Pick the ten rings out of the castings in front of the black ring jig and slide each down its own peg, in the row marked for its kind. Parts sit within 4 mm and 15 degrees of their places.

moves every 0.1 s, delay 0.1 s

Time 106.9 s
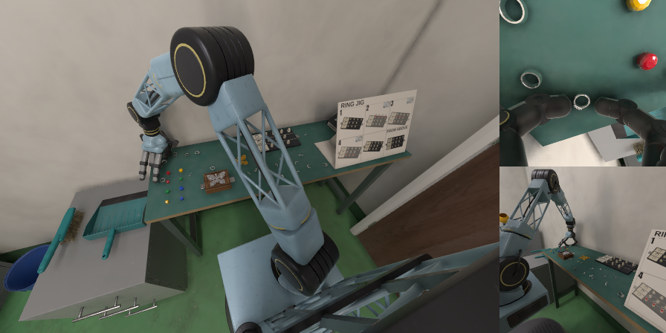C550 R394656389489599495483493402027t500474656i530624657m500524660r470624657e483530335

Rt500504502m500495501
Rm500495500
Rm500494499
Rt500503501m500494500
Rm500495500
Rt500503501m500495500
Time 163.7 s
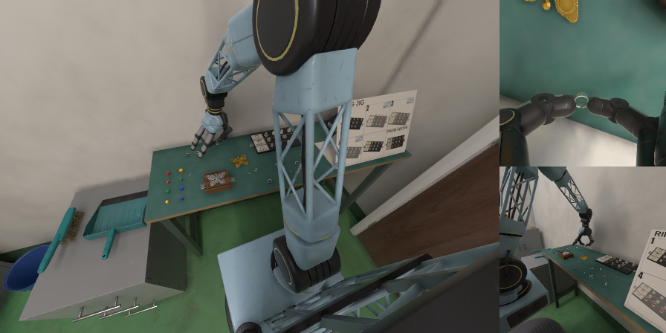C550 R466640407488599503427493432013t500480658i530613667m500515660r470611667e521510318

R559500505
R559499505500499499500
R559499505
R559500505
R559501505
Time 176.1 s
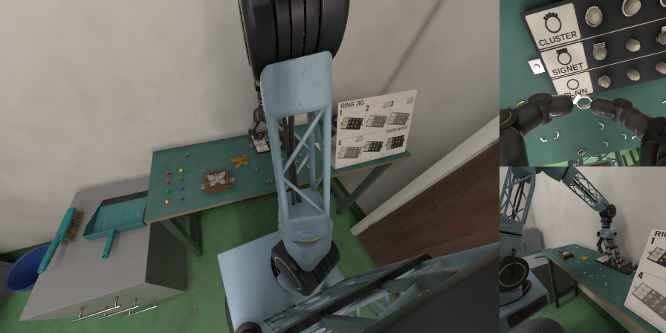C550 R522640414505599489599493490020t500476657i530611667m500519660r470611667e511512320

R533501525501538499500
R528499521501532500500
R520499516501523500500e503508517
R514500511500515500500e505505511
R507500505500508500500e504503506
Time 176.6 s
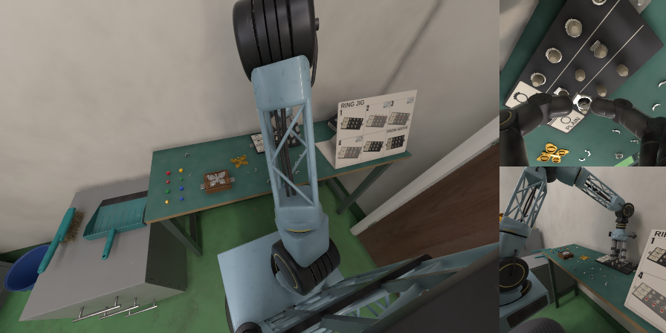C550 R537640425499599488576493436020t500476657i530611667m500519660r470611667e510519333

hold
hold
R500506503
R500513505m500498500
R499515506i500501499m500499501r500501499
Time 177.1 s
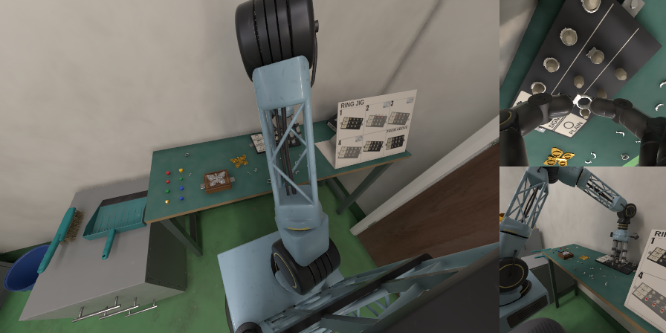C550 R538641427498599488573493432020t500476657i530611667m500519660r470611667e511520336

R499512504t500501500i500502498m500499500r500503498
R499511502i500504497r500504497
R500511500i500504497r500504497
R500510500501501500500i500504497r500504497
R500510500i500503498
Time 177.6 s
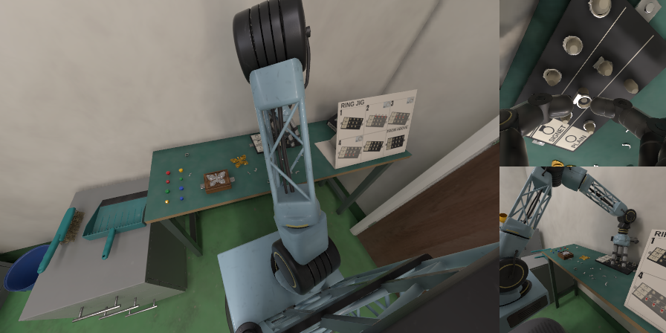C550 R538648428498599488573493432019t500477657i530615664m500519660r470615664e509523340

R500509500i500503498r500503498
R500508500
R500505500
hold
Rm500499500
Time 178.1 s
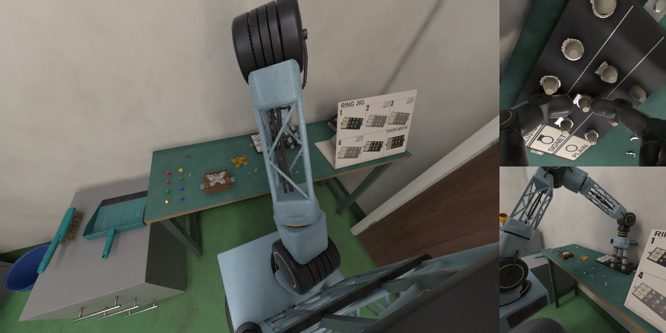C550 R538652428498599488573493432020t500477657i530619662m500520660r470619662e509524342

Rt500499500m500500501
Rm500501500
Rt500498500
Rt500498500m500502500
Rt500496500m500504500
Rt500497500m500504500
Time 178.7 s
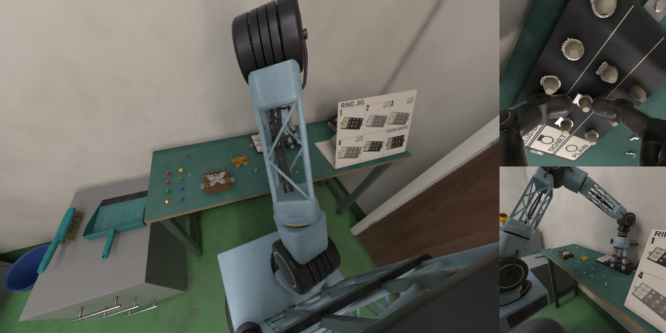C550 R538652428498599488573493432024t500474657i530619662m500522660r470619662e509524342

Ri500502498r500502498
Ri500504497r500504497
Ri500505496r500504496
Rr500503497
Rr500501499
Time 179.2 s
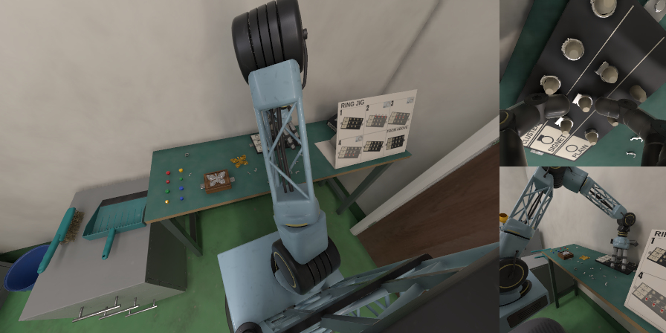C550 R538652428498599488573493432029t500472657i530623658m500525660r470622659e509524342

Ri500501499r500505496
Rr500505496
hold
R500496499
R500491499
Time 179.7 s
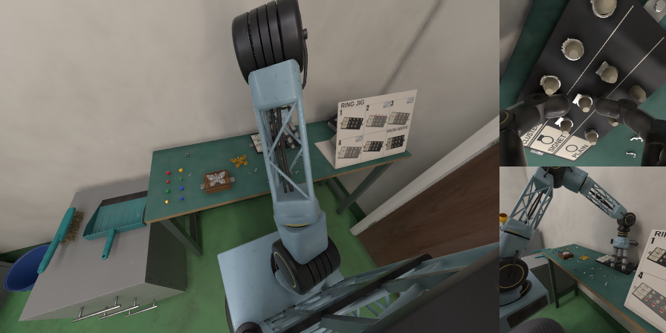C550 R538652428498599488573493432029t500472657i530624657m500525660r470624658e509524342

R500486500
R500484499t500501501
R499484493499499500500
R497485484t500501500
R495489473499499501500
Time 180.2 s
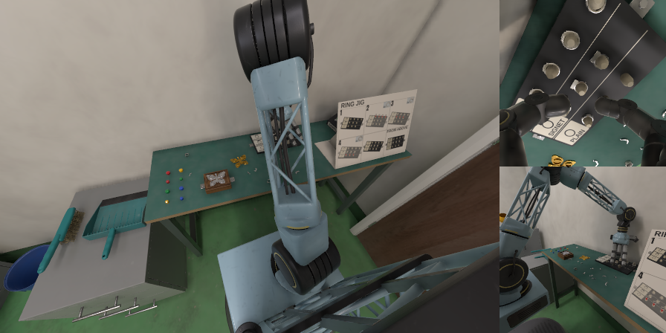C550 R538644426498599488573493433029t500473658i530624657m500525660r470623658e510521337

R493492464499499501500
R491495455499498501500
R490496449498498501500r500502498
R490497447498498501500
R490498447498497501500
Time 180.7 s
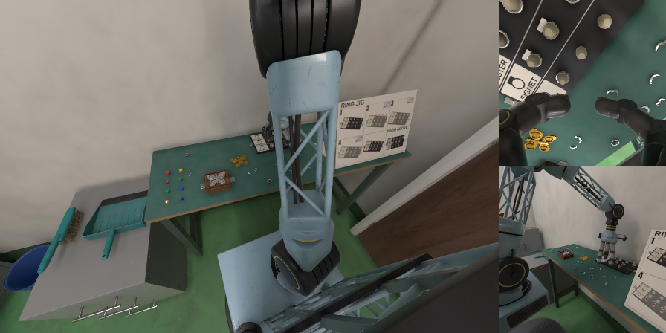C550 R533641401497599487576494435028t500473658i530624657m500525660r470623659e517510315

R490499446
R490499446498498501500
R490500447498498501500
R491501448497498501500
R492502454498498501500
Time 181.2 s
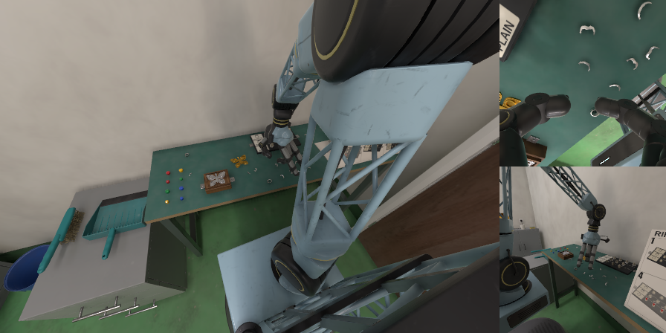C550 R527641375496599485578494438028t500473658i530624657m500525660r470623659e529504295

R493503462498498500500
R495502474
R496501484498499500500
R498501492
hold
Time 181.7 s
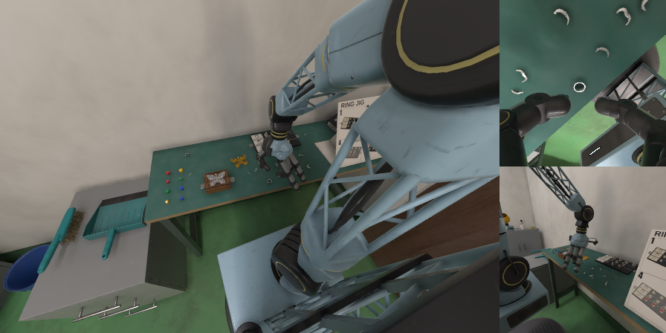C550 R524642359496598483580493440028t500473658i530624657m500525660r470623659e540502282

hold
hold
R498507498
R496515496
R495520496
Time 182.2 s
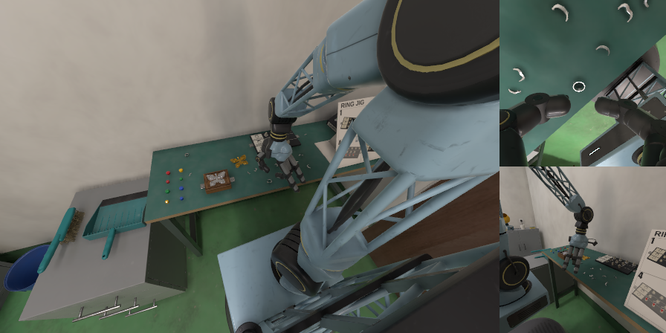C550 R523645359496598482580492440028t500473658i530624657m500525660r470623659e538502284

R496520497
R498518498
R499515499
R500511500
R500506500
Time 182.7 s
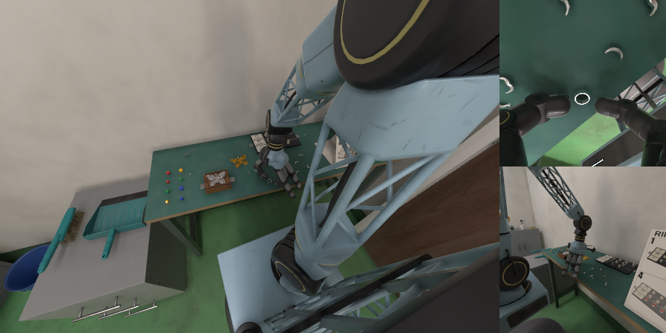C550 R522654358496598482580492440028t500473658i530624657m500525660r470623659e533503289

R500502500
hold
Rt500501500m500498499r500502498
Rt500505500m500495499
Rm500495500
Rm500495500
Rt500503500m500495500
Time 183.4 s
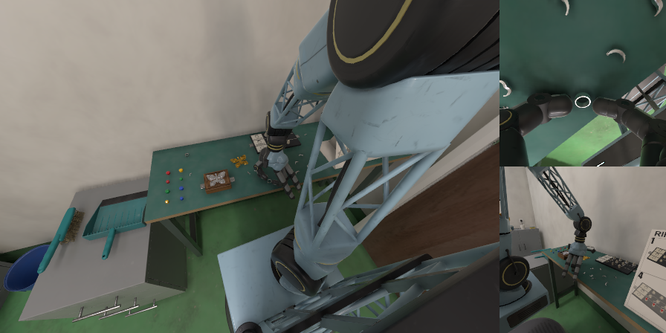C550 R522655358496598482580493440021t500477658i530624657m500521660r470622659e532503291

Rt500503500m500495500
Rt500503500m500495500
Rt500504500m500495500
Rt500500499m500499499
Rt500501499i500496503m500497498r500500499
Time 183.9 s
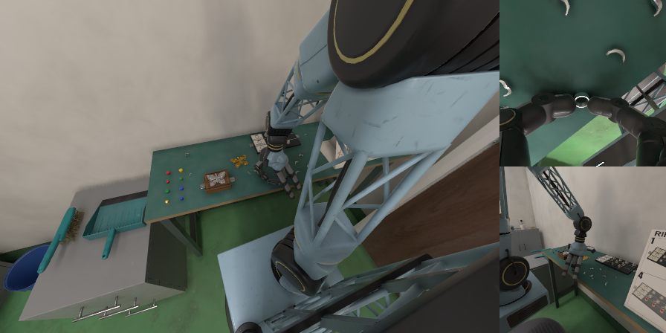C550 R522654358496598482580493440013t500480658i530624657m500516661r470622660e532503290

Ri500493506r500498502
Rt500502499i500493505m500496498r500497502
Ri500494505r500499501
Ri500494505
hold
